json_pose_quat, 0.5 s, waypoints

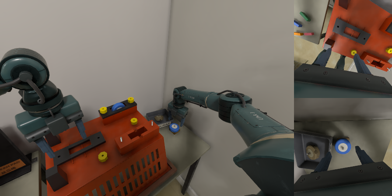R 542 -470 87, 0 0 -100, -95 -32 0, 75. L 400 46 367, 0 0 -100, 30 -95 0, 71. Base. Camera 107 -41 663, 73 -38 -57, -46 -89 0
{"right": {"position": [0.542, -0.470, 0.087], "rotation": [0.002, 0.812, -0.584, -0.001], "gripper": 0.075}, "left": {"position": [0.400, 0.046, 0.367], "rotation": [0.002, 0.989, 0.151, 0.001], "gripper": 0.071}, "base": [0.000, 0.000, 0.000]}

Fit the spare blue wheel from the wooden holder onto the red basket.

{"right": {"position": [0.542, -0.469, 0.051], "rotation": [0.002, 0.922, -0.388, -0.001]}, "left": {"position": [0.401, 0.046, 0.367]}}
